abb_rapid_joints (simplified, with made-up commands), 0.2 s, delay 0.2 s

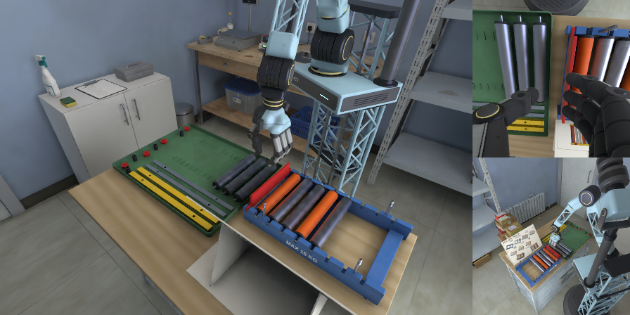R joints -28 27 8 126 -12 28 -72, 488 282 179, 2 -4 -100, -46 88 -4, 39, tips 0 -32 176, 30 31 178, 0 30 178, -30 31 178. Torso joints 626. Base. Camera 860 930 715, -30 -74 -60, -93 38 0
MoveAbsJ [-28.0,26.7,7.7,125.8,-12.2,28.5,-72.0], v10, fine, tool0;
g_MoveTo 39.0;
Set_thumb [0.0,-32.0,175.6];
Set_index [30.3,31.0,177.9];
Set_middle [0.0,30.3,177.6];
Set_ring [-30.3,30.7,177.5];
Set_torso [626.0];
Set_base [0.0,0.0,0.0];

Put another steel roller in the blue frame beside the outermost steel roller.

MoveAbsJ [-14.5,27.1,4.0,125.8,10.4,28.8,-109.5], v300, fine, tool0;
g_MoveTo 38.9;
Set_thumb [0.0,-32.4,175.7];
Set_index [30.3,30.8,177.9];
Set_middle [0.0,30.8,177.7];
Set_ring [-30.3,31.2,177.2];
Set_base [-0.1,0.0,0.0];
